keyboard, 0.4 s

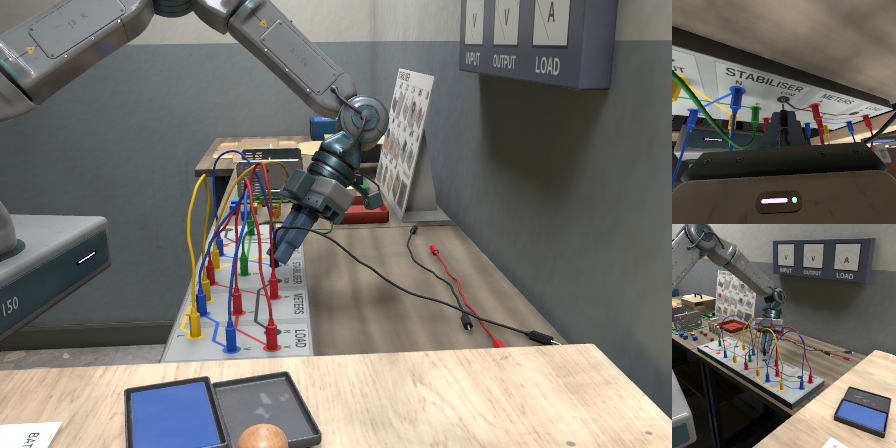R -83 288 908, -54 77 -35, 55 0 -83, 10. Base. Camera 354, 0 26 96, 100 1 0

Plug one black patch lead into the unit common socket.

> f4 s1 l1 x3
